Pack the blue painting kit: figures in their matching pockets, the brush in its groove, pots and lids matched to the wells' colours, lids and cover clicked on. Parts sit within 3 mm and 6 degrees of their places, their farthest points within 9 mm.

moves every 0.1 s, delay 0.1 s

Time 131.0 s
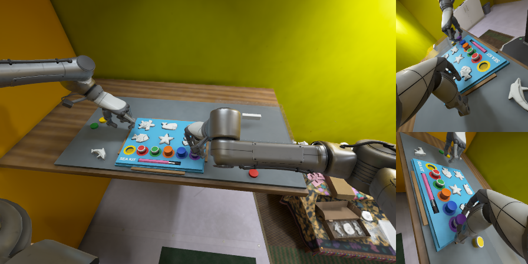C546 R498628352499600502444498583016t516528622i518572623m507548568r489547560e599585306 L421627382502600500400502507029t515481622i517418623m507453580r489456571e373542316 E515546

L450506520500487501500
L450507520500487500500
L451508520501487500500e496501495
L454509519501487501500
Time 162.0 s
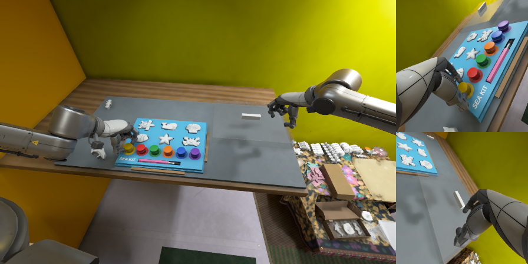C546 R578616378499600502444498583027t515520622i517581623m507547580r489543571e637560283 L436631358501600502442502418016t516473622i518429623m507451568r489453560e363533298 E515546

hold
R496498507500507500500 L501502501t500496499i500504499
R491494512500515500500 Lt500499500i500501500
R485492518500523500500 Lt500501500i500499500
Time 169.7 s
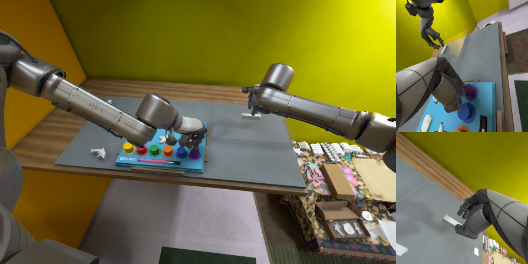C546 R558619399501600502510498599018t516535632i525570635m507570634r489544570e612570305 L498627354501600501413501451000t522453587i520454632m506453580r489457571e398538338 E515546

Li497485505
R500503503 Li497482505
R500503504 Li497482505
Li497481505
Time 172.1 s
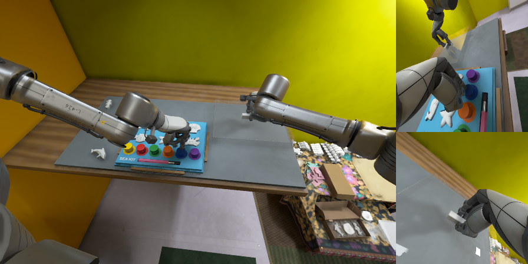C546 R558627399500600502510498599010t516535633i526561635m508561635r489545563e610575304 L484626354501600500413501450000t522452587i519449634m506453580r489457571e388534330 E515546

Rt502525490 L474493503i500501500
Rt502525491r500501498 L471499503i500499501
Rt502525490r500501499 L476505503
Rt502525490 L486510503i500499500
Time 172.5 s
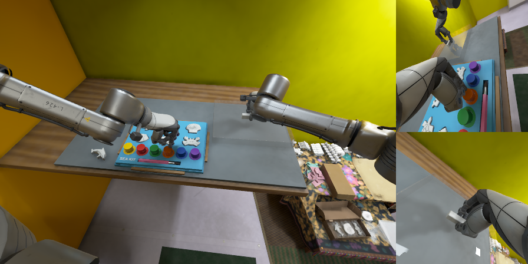C546 R558627399501600502510498599010t516535633i526561635m508561635r489546560e610575304 L474624355501600500413501450000t522452587i519450634m506453580r489457571e381530322 E515546

Rt502525490m498489494 L496512502
Rt502525490 L502514502
Rt502525491 L503517502i499498501e499508501
Rt502525491 L501517501
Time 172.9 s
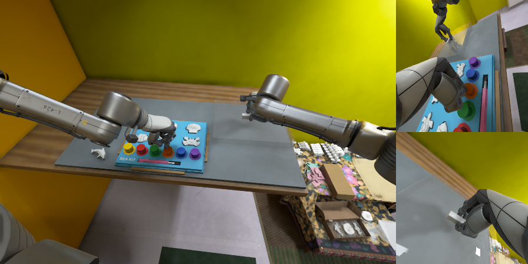C546 R558627399501600503510497599010t516535633i526561635m506561634r489546560e610575304 L473627356501600501413501451000t522454587i520455632m506453580r489457571e380532323 E515546

Rt502525491 L500516500i499495502
Rt502525491 Li499493503
Rt502525491 Li498492503
Rt502525491 L498514499i498490504
Rt502525491 L498505499i498489504
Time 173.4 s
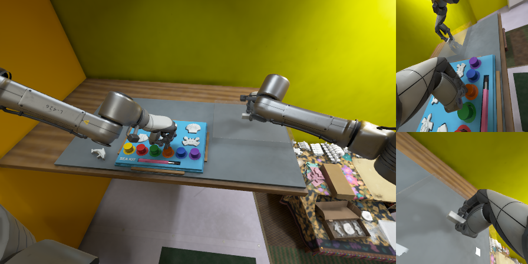C546 R558627399501600502510498599010t516535633i526561635m506561634r489546560e610575304 L473627356501600501413501451000t522453587i520456631m506453580r489457571e381531324 E515546

Rt501525491 L496495499i498488504
Rt501525491 L485492502i498487504
Rt501525491 L473493504i499494502
Rt501525491 L469499503i500502500
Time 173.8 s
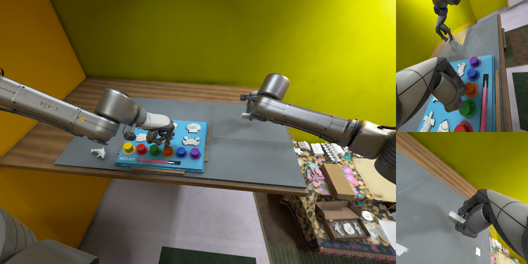C546 R558627399500600502510498599010t516535633i526561635m506561634r489546560e610575303 L468624356500600500413500450000t522452587i518443636m506453580r489457571e377527318 E515546

Rt501525491 L474505503i501505499
R501504501t501525491m500489495 L486510503i501505498
Rt501525491 L496512502i500502499
Rt501525491 L502514502
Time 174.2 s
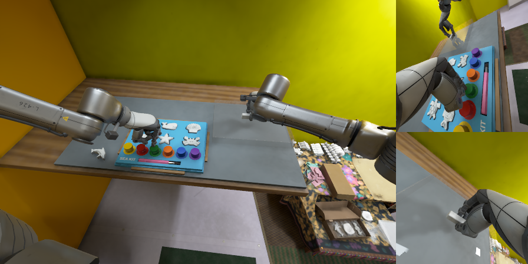C546 R558627399501600502510498599010t516535633i526561635m507561634r489546560e610575304 L460626357501600500413501451000t522452587i519449634m506453580r489457571e375527314 E515546

Rt501525491 L502518502i499496502
Rt501525491 L500517501i499495502
Rt501525491 L498515501i498490504
Rt501525491 Li498487505
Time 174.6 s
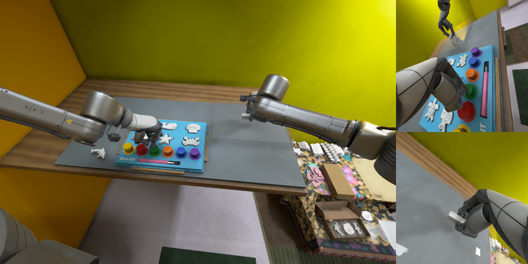C546 R558627399500600502510497599010t516535633i526561635m508561634r489546560e610575304 L460627357501600501413501451000t522452587i520459630m506453580r489457571e375529316 E515546

Rt501525491 Li497485506
Rt501525491 L497512500i497484506
Rt501525491 L497503500i497483507
Rt501525491 L495494501i497482506
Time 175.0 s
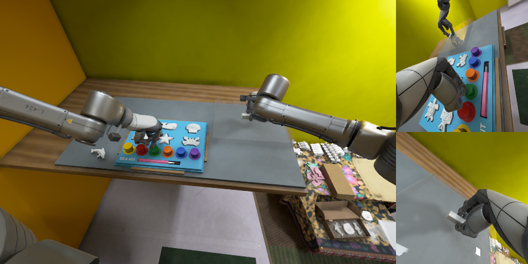C546 R558627399500600502510498599010t516535633i526561635m508561634r489546560e610575304 L460627357500600500413500451000t522452587i520457630m506453580r489457571e375528316 E515546

Rt501525491 L485491502i497484505
Rt501525491 L475494502i499492502e481489470
Rt501525491 L472500501i500501500e481495470
Rt501525491 L476505501i501503499e485499476
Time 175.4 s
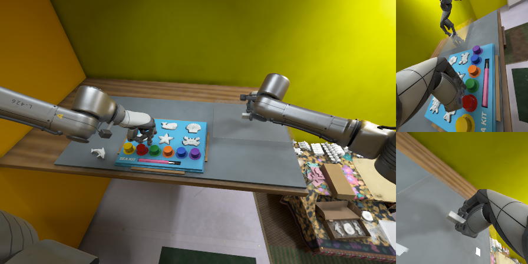C546 R558627399501600502510498599010t516535633i526561635m508561634r489546560e610575304 L452624357500600500413500450000t522452587i518444636m506453580r489457571e371524308 E515546

Rt501525491 L487509502i501504499e488503484
Rt501525491 L496511502e492507491
Rt501525491 L501514502
Rt501525491 L501518502
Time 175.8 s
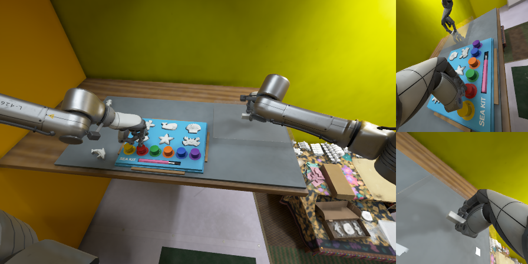C546 R558627399501600502510498599010t516535633i526561635m508561634r489546560e610575304 L448626357501600501413501451000t522452587i519449634m506453580r489457571e369526307 E515546

Rt501525491 L500518501i499498501
Rt501525491i497487495
Rt501525491 Li499495502
Rt501525491 Li499495502
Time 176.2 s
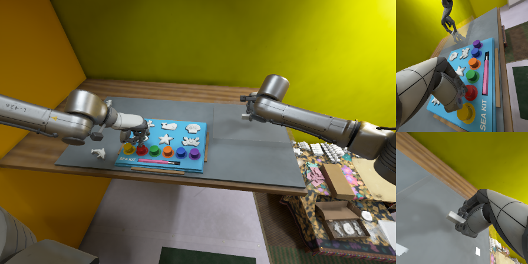C546 R558627399501600502510498599010t516535633i525561635m508561634r489546560e610575304 L449627359501600501413501451000t522453587i520454632m506453580r489457571e369527308 E515546

Rt501525491 L496515499i499494502
Rt501525491 L496505499i498493503
Rt501525491 L494495500i498492503
Rt501525491 L483493502i498492503e488492475
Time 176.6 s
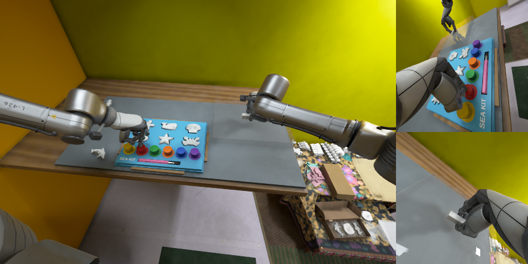C546 R558627399501600502510498599010t516535633i525561635m508561634r489546560e610575304 L448626358500600500413500450000t522453587i519449634m506453580r489457571e370525307 E515546

Rt501525491m498489495 L473493503i499496501e484494469
Rt501525491 L471499503i500501500e485498471
Rt500525491 L476504504i500502499e488499477
Rt500525491 L487509503i500501500
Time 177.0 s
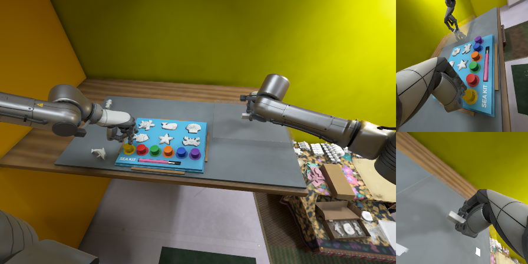C546 R558627399501600502510498599010t516535634i525561635m506562635r489546560e611575304 L437624358501600500413501450000t522452587i518447635m506453580r489457571e366524299 E515546

Rt500525491 L496511502
R502504502500501501500t500525491 L501514502i500501500
Rt500525491 L501518502i500501500
Rt500525490 L500517501i500498501
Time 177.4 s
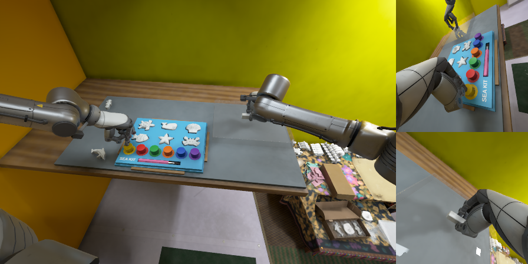C546 R558627399500600503511497599010t516535634i525561635m506562635r489546560e610575304 L436627360501600501413501451000t522453587i520454632m506453580r489457571e366525301 E515546

R500504502t500525490
Rt500525491 L496516498
Rt500525491 Li498490504
Rt499525491 Li498488504
R500503502t499525491 L496514498
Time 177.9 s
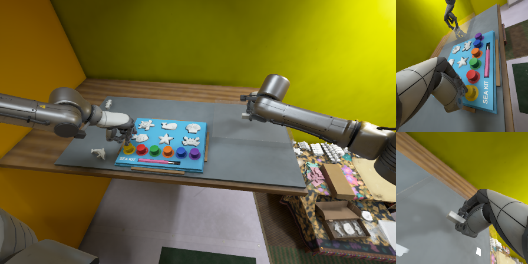C546 R558627399500600503511497599010t516535634i525561635m506561635r489546560e610575304 L436627360501600501413501451000t522453587i520456632m506453580r489457571e366525302 E515546

R500495502t499525491 L495504498i498486505
R498486502t499525491 L494493499i497485505
R488477498t499525490 L489487502i498488504
R476474493t499525490i498486494e499482505 L482484504i500498500
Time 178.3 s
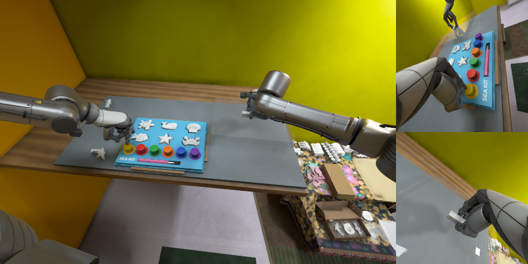C546 R556622398500600502511498599010t516535634i525561635m506561635r489546560e610572304 L434623359500600500413500450000t522452587i518443636m506453580r489457571e365524297 E515546

R464479488t499525490 L469486505i501504499
R456485487t499525490 L458488508i501506498
R451490486t499525491 L452491510
R451491486500499500500t499525491i497487495 L450492510
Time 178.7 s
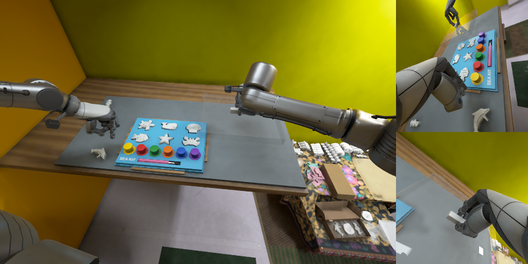C546 R538614393500600503511497599010t516535634i526561635m506561635r489546560e604570309 L418618362501600501413501450000t522452587i519448634m506453580r489457571e362523289 E515546

R451493486t498525491e475494513 L450493510i500501500
R451495485t498525491e471494514 L453495510
R451496485t498525490i498486494e469495513 L461499508
R451497485t498525490e467497512 L470502506
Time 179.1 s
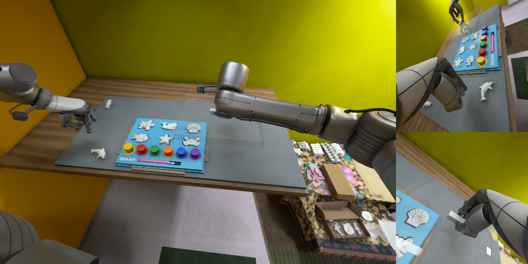C546 R517611386500600503510497599010t516535634i525561635m506561635r489546560e592569314 L398615365501600500413501450000t522452587i519449634m506453580r489457571e361523285 E515546

R450498485499499500500t498525490e464497511 L484503504
R450499485t498525491i497487495e461498510
R451500485t498525490e461498508
R451501485t498525491e458498507
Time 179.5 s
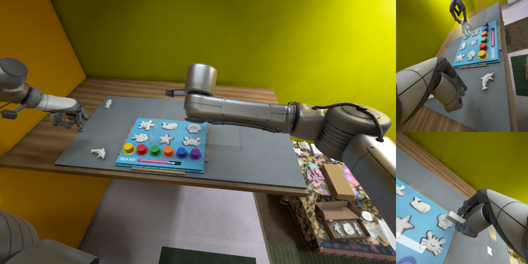C546 R496610379500600502509498600010t516535634i526561635m506561635r489546560e576569318 L394616366500600500413500450000t522452587i519449634m506453580r489457571e361523285 E515546

R451504485t498525490e456499505 L501501501
R451507485t498525490e457500502
R456512486t498525490e459503500
R463517488t498525490e464505498
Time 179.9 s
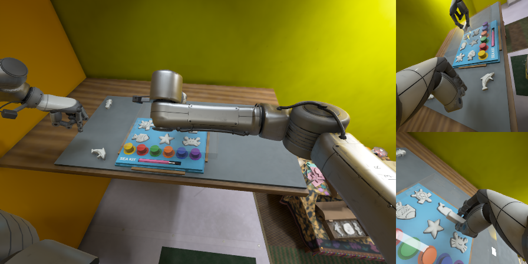C546 R476613372500600502509498600010t516535634i526561635m506562635r489546560e559570319 L394616366500600500413500450000t522452587i519449634m506453580r489457571e361523285 E515546

R477521493t497525490e477506497
R490520498t497525490e489502498
R499514500t497525490e496498500
Rt497525490
